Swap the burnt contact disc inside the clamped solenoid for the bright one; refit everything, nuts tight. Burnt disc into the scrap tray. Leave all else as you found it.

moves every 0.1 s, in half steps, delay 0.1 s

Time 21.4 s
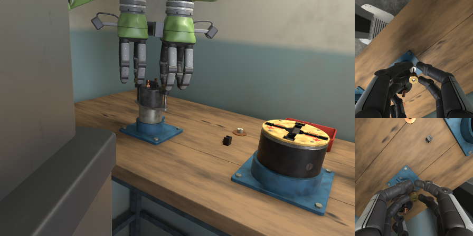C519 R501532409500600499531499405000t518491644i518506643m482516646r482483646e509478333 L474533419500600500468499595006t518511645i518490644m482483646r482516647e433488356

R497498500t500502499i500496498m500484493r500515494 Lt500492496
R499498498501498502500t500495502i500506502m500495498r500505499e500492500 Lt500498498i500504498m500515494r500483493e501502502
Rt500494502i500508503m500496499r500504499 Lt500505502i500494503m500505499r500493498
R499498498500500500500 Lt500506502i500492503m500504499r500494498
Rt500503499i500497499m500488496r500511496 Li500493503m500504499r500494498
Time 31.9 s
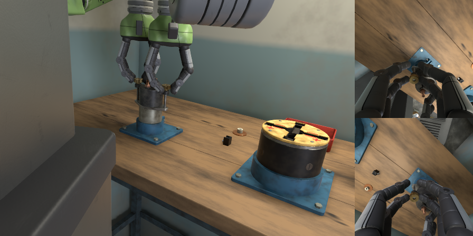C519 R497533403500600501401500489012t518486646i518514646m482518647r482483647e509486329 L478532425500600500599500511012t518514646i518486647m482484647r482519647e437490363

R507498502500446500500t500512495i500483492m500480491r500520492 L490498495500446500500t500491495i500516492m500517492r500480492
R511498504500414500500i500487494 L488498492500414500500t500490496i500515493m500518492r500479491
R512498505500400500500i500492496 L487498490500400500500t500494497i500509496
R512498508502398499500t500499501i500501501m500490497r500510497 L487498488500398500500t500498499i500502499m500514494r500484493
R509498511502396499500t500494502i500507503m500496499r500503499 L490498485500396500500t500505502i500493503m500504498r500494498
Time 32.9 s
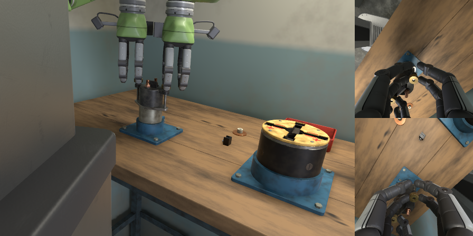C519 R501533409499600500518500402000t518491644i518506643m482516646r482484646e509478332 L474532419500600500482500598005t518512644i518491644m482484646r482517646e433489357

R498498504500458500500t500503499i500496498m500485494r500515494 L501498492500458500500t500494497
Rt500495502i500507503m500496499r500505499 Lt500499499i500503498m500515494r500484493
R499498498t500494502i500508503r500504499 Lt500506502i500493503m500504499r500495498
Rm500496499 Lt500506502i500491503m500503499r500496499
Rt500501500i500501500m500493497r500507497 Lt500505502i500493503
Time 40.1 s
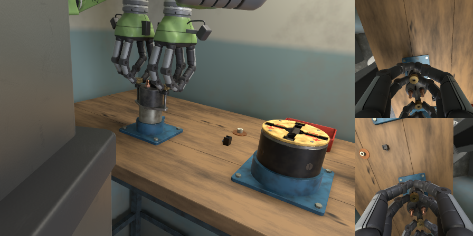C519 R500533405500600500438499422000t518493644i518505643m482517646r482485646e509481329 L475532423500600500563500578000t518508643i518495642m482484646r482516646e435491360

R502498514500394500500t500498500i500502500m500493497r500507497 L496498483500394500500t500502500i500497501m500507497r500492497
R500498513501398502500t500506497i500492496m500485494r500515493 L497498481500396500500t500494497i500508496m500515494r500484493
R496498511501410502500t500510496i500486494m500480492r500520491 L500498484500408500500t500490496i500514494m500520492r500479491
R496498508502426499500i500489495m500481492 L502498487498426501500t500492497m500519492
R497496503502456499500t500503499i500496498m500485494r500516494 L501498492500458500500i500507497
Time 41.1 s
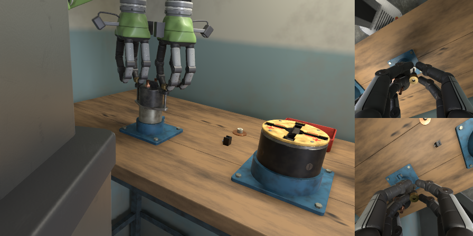C519 R500532410500600500546500411007t518488645i518512645m482517646r482483647e509476334 L475532418499600500454500589006t518512645i518490644m482483646r482517647e433488356

R500498494500518500500t500495501i500505501m500500499r500500499 L497498500500518500500t500505501i500494502m500499500r500501500
R501498489500552500500t500491502i500509502m500503500r500496500 L497500505500552500500t500507501i500492502m500497500r500503500
R503498485500588500500i500508502m500504501r500496500 L496500511500588500500t500506501m500497500r500503500
R501498483500604500500t500495501m500503501r500496500 L498498513499604498500m500497501r500503500
R497500481500606500500r500498500 L502498514500606497500m500498500
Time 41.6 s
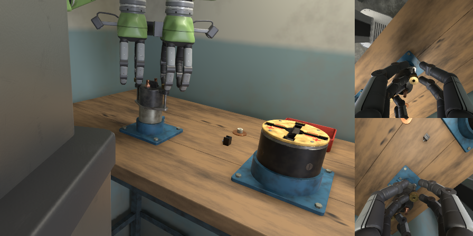C519 R501532408500600500509500400021t518481646i518518646m482519646r482481646e509478332 L474532420499600500491500600022t518519646i518481647m482481646r482519647e434489357

R493500482500608500500 L504498515502608499500m500499500r500501500
R490500485500608500500i500501500r500501500 L508498512500608500500
R488500486500606500500 L511498509500606500500
R487500488500604500500 L512498508502606499500
R485498492500596500500 L511498504502596499500
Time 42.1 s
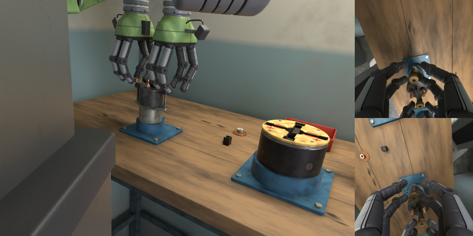C519 R499532404500600501420500440025t518479647i518520647m482521647r482479646e509484329 L476532424500600499580501560025t518521647i518480647m482479647r482521647e436490361

R486498496498580501500 L508498501502580499500
R492498496498546501500 L506498500500546500500
R496498498500516500500 L502498499500516500500
hold
hold
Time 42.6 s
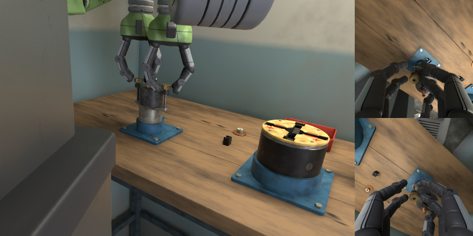C519 R497532403500600500400500494025t518479647i518521647m482521647r482480646e509487329 L478532425500600500600500506025t518521647i518480647m482479647r482521647e437490363

R500498497500498500500t500503500i500497500m500497500r500502500 L499500498500498500500t500497500i500503500m500503500r500497500
R500500497500496500500t500505500i500495500m500494500r500505500 L499500498500496500500t500495500i500506500m500505500r500495500
R502500499500496500500t500505500i500495500 L499498498500494500500t500495500r500495500
R502500499500494500500t500505500i500495500m500494500r500505500 L497498497500494500500t500495500i500505500m500505500r500495500
R502498499500488500500t500501499i500498499m500496498r500502499 L497500497500490500500t500499499i500502499m500502499r500497499e499506498
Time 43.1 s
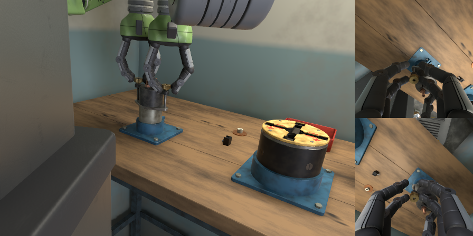C519 R497532403500600500400500492017t518483647i518517647m482518647r482483647e509487329 L478532425500600500600500509017t518516647i518484647m482482647r482518647e437490363

R502498499500478500500t500505498i500493497m500490496r500508497 L496500498500478500500t500496498i500507497m500508497r500491497e499506498
R506500500500446500500t500509496i500487494m500483493r500515494 L490498495500444500500t500492496i500514494m500515494r500484493
R511498504500412500500t500512495i500483493m500479491r500520492e501478502 L486498493500412500500t500489495i500517492m500520492r500479491e495500497
R514498507500398500500r500519492e501474504 L485498489501398502500m500519492r500480491e496504498
R512498508502396499500t500505498i500492497 L487498488501396502500t500497499i500504498m500515494r500484494
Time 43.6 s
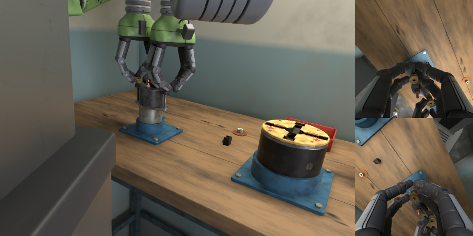C519 R498532404499600500412499452000t518493643i518505642m482516647r482484646e509484329 L476532424500600500588500548000t518508643i518496642m482484646r482516646e436491362

R509498511502394499500t500498501i500502501m500488496r500509497 L488498486500394500500t500505502i500494502m500504498r500494498
R506498513500394500500t500494502i500508503m500495498r500503499 L491498484500394500500i500493503m500503499r500496499
R502498514500394500500 L496498483500394500500
R500498513503398500500t500499500i500503501m500491497r500507497 L499498483500396500500t500497499i500503499m500511496r500488495
R498498513503408500500t500506497i500492496m500484493r500515494 L500498484500408500500t500491497i500512495m500518493r500481492
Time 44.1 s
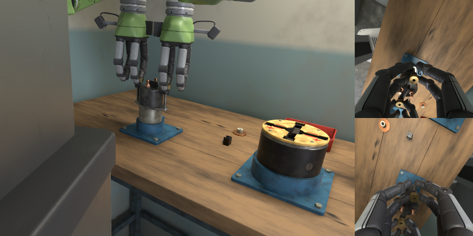C519 R501532408500600499493499400005t518488645i518510644m482517647r482483646e509479332 L474532420500600500507500600006t518512645i518491644m482484646r482518647e434491358

R496498508500426500500t500510495i500486493m500479491r500520491 L501498486500426500500t500491496i500513493m500519491r500480491
R498496504500458500500t500508497i500488495r500519492 L501498492500458500500i500509496m500519492
Rt500502500i500496499m500484494r500515494 Lt500501500i500499500m500509496r500489496
R499498498502498499500t500495502i500507503m500494498r500505498 Lt500506502i500493503m500503499r500496499
Rt500494502i500508503m500496499r500504499 Lt500505502
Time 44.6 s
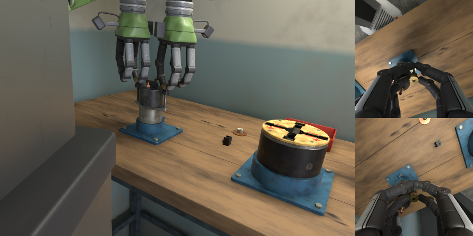C519 R500532410499600499546500411000t518492643i518505642m482516646r482484646e509477334 L475532418500600500454500589000t518508643i518496642m482484646r482517646e433489356

hold
R500498497500506500500t500496501i500506502m500497499r500503499 L499498498500506500500t500503501i500495501m500502499r500497499
R500498494500518500500t500494502i500507502m500501500r500499500 L497498500500518500500t500505501i500492501m500499500r500500499
R502498490500554500500t500493501i500508501m500504500r500497500 L495498507500552500500t500507502i500490502m500496501r500503500
R503498485500588500500t500494501i500507501m500504500r500497500 L496498511500588500500t500506501r500503500
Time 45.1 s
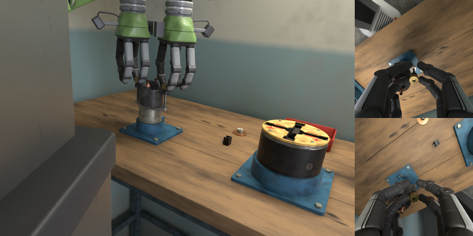C519 R500532410500600500540500408013t518485646i518514646m482517647r482482646e509477333 L474532418500600500460500592012t518515646i518487645m482483646r482518647e433489356

R499498483500604500500r500497500 L498500513500604500500m500496500
R496500483500606500500r500499500e501512489 L502500514500606500500m500498500e502504509
R493500482500608500500e500502494 L504498515500608500500e509504516
R491500484500608500500 L508498512500608500500
R488500486500606500500 L511496509502606499500m500501500
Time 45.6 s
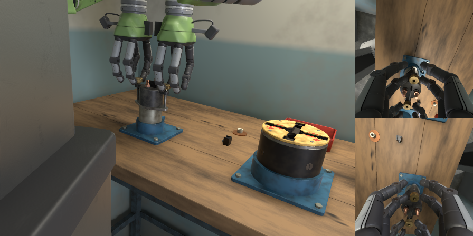C519 R500532406500600500450500413025t518479647i518521647m482521647r482479646e509480330 L475532422499600500550501587025t518521647i518480647m482479647r482521646e435490360

R485498489500604500500 L512498508502604499500
R485498492500596500500 L511500504500596500500
R488498495500580500500 L511498501500580500500
R492500496498546501500 L507498499500548500500
R496500498500516500500
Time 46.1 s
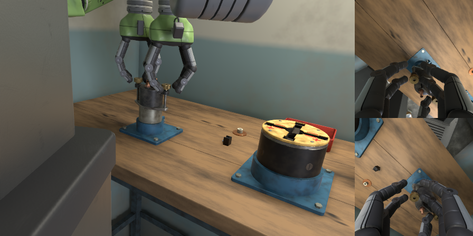C519 R497532404500600500401500487025t518479647i518521647m482521647r482479646e509485329 L478532424500600500599500514025t518521647i518480647m482480647r482521646e437491363

hold
hold
R500498497500498500500t500503500i500497500m500497500r500502500 Lt500497500i500503500m500503500r500497500
R500498497500496500500t500505500i500495500m500495500r500505500 L497498497500496500500t500495500i500505500m500505500r500495500
R500500497500496500500t500505500i500495500m500495500 L497498497500494500500t500495500i500505500m500505500
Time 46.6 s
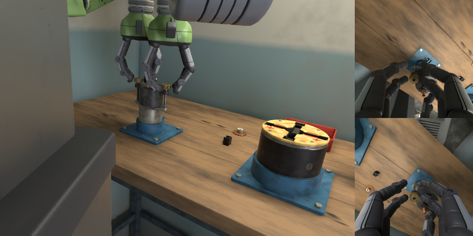C519 R497532403500600500400500493025t518480647i518520647m482521647r482480646e509486329 L478532425500600500600500506025t518520647i518480647m482480647r482520646e437491363

R499500498500494500500t500505500i500495500m500495500r500505500 L499500498500494500500t500495500i500505500m500505500r500495500
R502498499500488500500t500501499i500499499m500498499r500501499 L496500498500490500500t500498499i500503498m500504498r500496498
R503498500500478500500t500503498i500494497m500492497r500506497 L495500497500478500500t500495498i500509496m500510496r500490496
R507500502500446500500t500507497i500488495m500486494r500513495 L490500495500444500500t500491496i500514494m500517493r500483493
R511498504500412500500t500512495i500483492m500479491r500519492 L486498493500412500500t500490495i500515493m500519492r500480492
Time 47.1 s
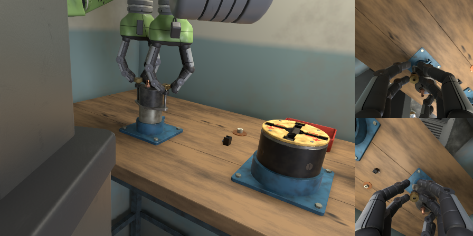C519 R497532404500600500401500483012t518486646i518514646m482518647r482483646e509485329 L478532424499600500599501517010t518514646i518487645m482484646r482518646e437491362

R512498505500398500500i500486494 L484498490500398500500i500511495
R512498508500394500500t500505498i500492497 L485498489500394500500t500499499i500503499m500514494r500485494
R509498511500394500500t500498501i500502501m500489496r500509497 L488498486500394500500t500506502i500493503m500504498r500495498
R506498513500394500500t500494502i500508503m500496498r500503499 L491498484501394502500i500492504m500503499r500496499e491498487
R503498513503394500500m500496499 L494498484501396502500t500505502i500493503e495502488
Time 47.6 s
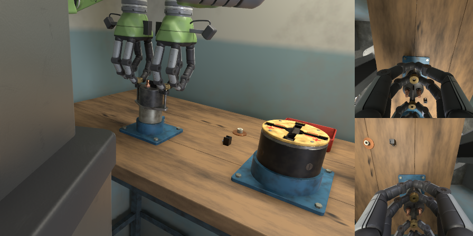C519 R500532406499600499454499411000t518492644i518505642m482516646r482484646e509481330 L475532422500600500545500589000t518509643i518495642m482485646r482517646e434490359

R500498513503398500500t500498500i500503501m500492497r500507498 L497498484500398500500t500498499i500503499m500510496r500488496
R496498511500410500500t500506498i500492497m500484494r500515495 L500498484499408498500t500491496i500512494m500518492r500481492
R495498510500426500500t500510496i500486494m500480492r500520492 L501498486500426500500t500490496i500513493m500519492r500481492
R497498505502456499500i500488495 L501498492500458500500t500494498i500509496m500519492r500481492
Ri500493497 L500498494500484500500t500499500i500502499m500515494r500485494
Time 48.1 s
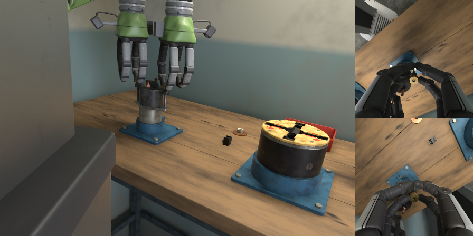C519 R500532410500600499540499408000t518492643i518505642m482516646r482484646e509476334 L474532418500600500460500592000t518508643i518496642m482484646r482516646e433489356

Rt500499501i500502501m500490496r500510497 Lt500506503i500493504m500505499r500496499
Rt500494502i500508503m500496499r500503499 L499498498i500492503m500503499r500497499
R500498497t500494502i500508503 L499498498500502500500t500505502
R500498497500506500500t500494501i500508502m500498499r500502499 L499498498500508500500t500504501i500494501m500502499r500498499
R500498494500518500500t500494502i500508502m500501500r500499500 L497500500500518500500t500505501i500493502m500499500r500501500
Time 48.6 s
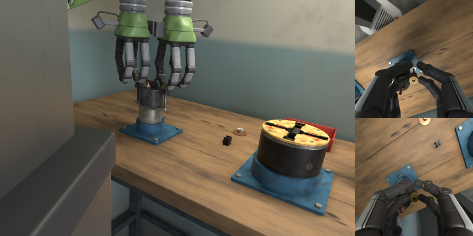C519 R500532410500600500546500411005t518488645i518510644m482517646r482483646e509476334 L474532418500600500454500589008t518513646i518489645m482483646r482517646e433489356

R502498490500552500500t500493501i500509502m500504500r500497500 L497500505500552500500t500506501i500492502m500496500r500503500
R503498485500588500500r500497500 L496498511500588500500i500493501
R500500482500604500500m500503500r500497500 L499498514500604500500t500503500m500497500r500502500
R497500481500606500500r500499500 L502498514500606500500
R493500482500608500500 L504498515500608500500
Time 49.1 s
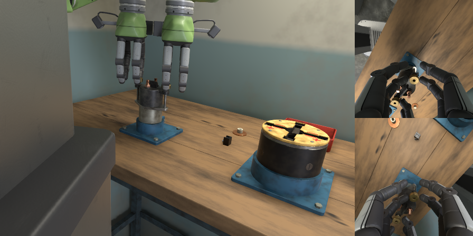C519 R501532407500600500489500401024t518480646i518520647m482520646r482480646e509479331 L474532420499600500511500599024t518520647i518480647m482480646r482520646e434490358

R490500485500608500500 L508498512500608500500
R487500488500606500500 L509498511502606499500
R485498489500604500500 L511498507502606499500
R485498492500596500500 L511498504500596500500
R488498495500580500500 L511498501500580500500
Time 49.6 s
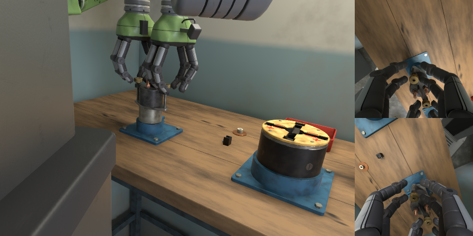C519 R498532404500600501410500457025t518479646i518520647m482521646r482479646e509485329 L477532424500600500590500543025t518521646i518479646m482479646r482521646e436491362

R492498496500548500500 L506498500500546500500
L502498499500516500500
hold
hold
R500500497500498500500t500502500i500497500m500497500r500502500 L497498497502498499500t500498500i500502500m500502500r500498500
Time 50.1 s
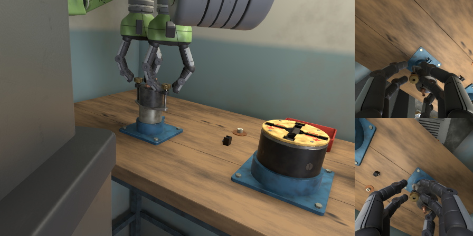C519 R497532403500600501400500494025t518479646i518520647m482521646r482479646e509487329 L478532425499600500600501506025t518521646i518479646m482479646r482521646e437490363

R500500497500496500500t500504500i500495500m500495500r500505500 L499500498502496499500t500495500i500505500m500504500r500495500
R499500498500496500500i500495500 L499500498500494500500m500504500
R500500500500494500500t500504500i500495500m500495500r500505500 L499498498500494500500t500496500i500505500m500504500r500495500
R502498499500488500500t500504500m500500499r500501500 L496498498500490500500t500496500i500504500m500505500r500501500
R504498499500478500500t500501500i500496499m500496499r500504499 L493498498500478500500t500499500i500503499m500503499r500496499
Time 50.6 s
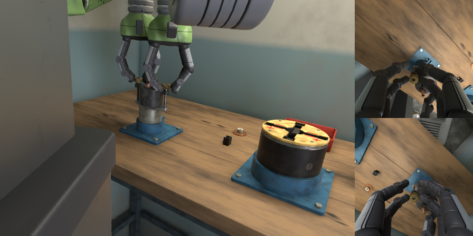C519 R497532403500600500400500490016t518484646i518515647m482518647r482483647e509487329 L478532424500600500600500510016t518516646i518484646m482482647r482518647e437491362

R507500502500446500500t500504498i500491496m500489496r500510496e503484500 L490500495500444500500t500495498i500508497m500509497r500489496e498500501
R511498504500412500500t500508496i500485493m500482493r500517493 L486500493500412500500t500491496i500514494m500515493r500482493e495506497
R512498505500398500500t500510495i500484492m500479491r500519491 L487498490500398500500t500489495i500516493m500519492r500479491
R512498508500396500500i500490495 L487498488500396500500
R509498511500394500500t500502499i500497499m500484494r500515494 L489498483500394500500t500498499i500503498m500514494r500484494
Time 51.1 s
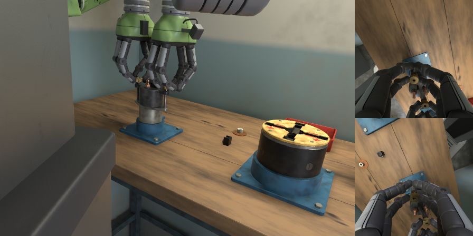C519 R499532405500600500423500436000t518491643i518503642m482517646r482484646e509483329 L476532423500600500577500564000t518508644i518495642m482484646r482517646e436491361

R505498512503394500500t500495502i500507503m500495498r500504499 L491498484500394500500t500505502i500493503m500504499r500494499
R503496513503394500500t500494502i500508503m500496499r500503499 L496498483500394500500t500506502i500492503m500503499r500495499
R500496513500396500500r500504499 L497498481500396500500m500503499
R498498513500408500500t500503499i500497499m500488496r500512496 L500498484500408500500t500498499i500503498m500510496r500488495
R495498510502426499500t500509496i500488494m500482492r500519492 L500500487498426501500t500491496i500513494m500518492r500480491
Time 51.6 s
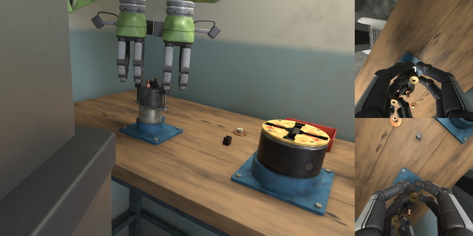C519 R501532408500600499512499401007t518486645i518509644m482517646r482483646e509478332 L474532419500600500488500599008t518513645i518489645m482484646r482517647e433490357

R495498504502458499500t500510496i500487494m500480492r500520492 L501498492498458501500t500490496i500514494m500519492r500480491
R497498500500486500500 L499498496500486500500i500509496
Rt500502500i500497499m500485494r500515494 Lt500498499i500503499m500514494r500485494
Rt500495502i500507503m500495498r500505498 Lt500505502i500493503m500504499r500495499
Rt500493503i500508504m500496499r500504499 L497498497500502500500t500506502i500491503m500503499r500496499
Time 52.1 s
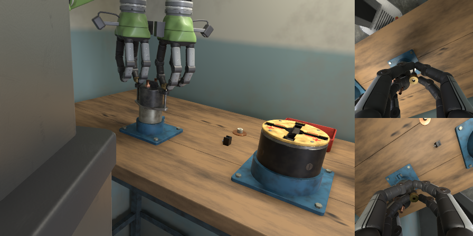C519 R500532410500600499546499411000t518491643i518504642m482516646r482484646e509477334 L475532418500600500454500589000t518508643i518496642m482484646r482516646e433489356

R499498496500506500500i500509503m500498499r500502499 L497498497500508500500t500506502i500491503m500502499r500498499
R500498494500518500500t500494502i500510503m500501500r500499500 L497498500500518500500t500507502i500491503m500499500r500501500
R501498489500554500500t500494501i500510502m500503500r500497500 L497498505500552500500t500508501i500491502m500496500r500503500
R500498484500588500500i500508501m500504500r500497500e502508487 L496498511500588500500t500506501r500503500
R499500483500604500500r500497500 L499498514500604500500
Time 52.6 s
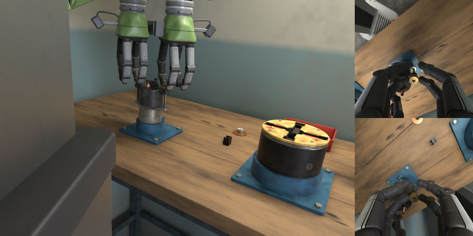C519 R501532409500600499527499404017t518482646i518516646m482518646r482481647e509478333 L474532419499600500472500596018t518517646i518484646m482482646r482519647e433489357

R499500483500608500500 L502498514499608498500
R494498484500606500500r500499500 L504496515499608498500
R491500484500606500500 L508498512502606499500
R488500486500606500500 L509498511502606499500
R485498489500606500500 L511498507502606499500
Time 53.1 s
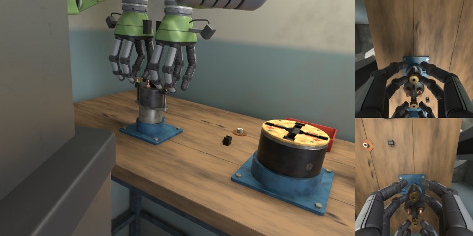C519 R500532405499600500434500425025t518480647i518521646m482521646r482479647e509482329 L475532423500600500566500575025t518520647i518480647m482479646r482521647e435491361

R485498492500596500500 L511498504502596499500
R488500495500580500500 L510498502500580500500
R493500498500546500500 L506498500500546500500
R496498498498516501500 L502500499500516500500
hold
